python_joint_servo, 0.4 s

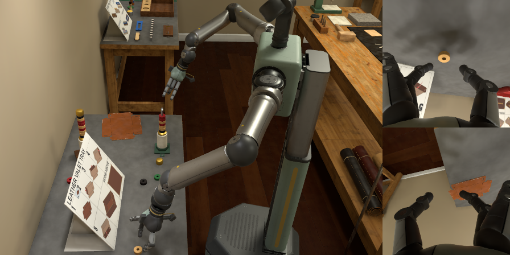R joints 101 55 -119 109 -52 -18 44, 587 -286 184, 41 4 -91, -9 100 0, 53, tips 0 -36 145, 23 103 129, 0 35 146, -23 101 131. L joints 84 85 -121 89 -36 -14 36, 450 641 63, 30 22 -93, -56 83 1, 53, tips 0 36 145, 23 -100 131, 0 -34 146, -23 -102 129. Torso joints 811. Base. Camera 115 1545 1291, 15 -80 -59, -98 -21 4
right.servo_j([1.761, 0.956, -2.078, 1.903, -0.905, -0.319, 0.773])
right.gripper.move(0.053)
right.move_thumb(0.000, -0.036, 0.145)
right.move_index(0.023, 0.103, 0.129)
right.move_middle(0.000, 0.035, 0.146)
right.move_ring(-0.023, 0.101, 0.131)
left.servo_j([1.463, 1.476, -2.107, 1.555, -0.629, -0.244, 0.634])
left.gripper.move(0.053)
left.move_thumb(0.000, 0.036, 0.145)
left.move_index(0.023, -0.100, 0.131)
left.move_middle(0.000, -0.034, 0.146)
left.move_ring(-0.023, -0.102, 0.129)
torso.move(0.811)
base.move(0.000, 0.000, 0.000)

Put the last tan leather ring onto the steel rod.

right.servo_j([1.761, 0.956, -2.078, 1.904, -0.905, -0.319, 0.774])
right.gripper.move(0.054)
right.move_ring(-0.023, 0.104, 0.129)
left.servo_j([1.431, 1.453, -2.120, 1.526, -0.584, -0.235, 0.637])
left.gripper.move(0.054)
left.move_index(0.023, -0.103, 0.128)
left.move_middle(0.000, -0.035, 0.146)
